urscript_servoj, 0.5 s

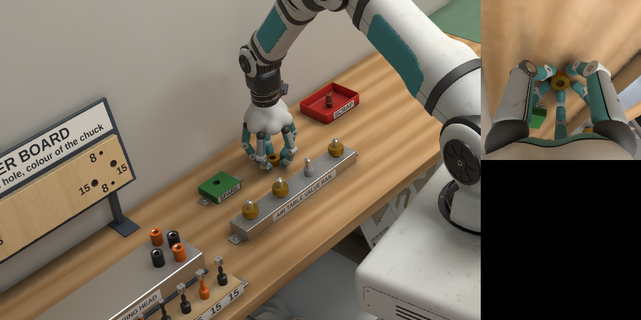R joints 22 58 80 0 42 -161, 636 -229 17, 0 0 -100, -76 65 0, 39, tips 0 -27 147, 27 -9 147, 17 23 147, -16 22 147, -26 -8 147. Torso joints 762. Camera -255 879 1065, 54 -60 -59, -80 -59 -12
servoj([0.3787, 1.0074, 1.4024, -0.0035, 0.7311, -2.8146])
rq_move(192)
set_thumb([0.000, -0.027, 0.147])
set_index([0.027, -0.009, 0.147])
set_middle([0.017, 0.023, 0.147])
set_ring([-0.016, 0.022, 0.147])
set_little([-0.026, -0.008, 0.147])
set_torso([0.762])

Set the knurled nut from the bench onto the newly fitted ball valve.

servoj([0.3792, 1.0118, 1.3998, -0.0034, 0.7271, -2.8149])
rq_move(232)
set_thumb([0.000, -0.022, 0.147])
set_index([0.016, -0.005, 0.147])
set_middle([0.011, 0.016, 0.147])
set_ring([-0.012, 0.017, 0.147])
set_little([-0.016, -0.005, 0.147])
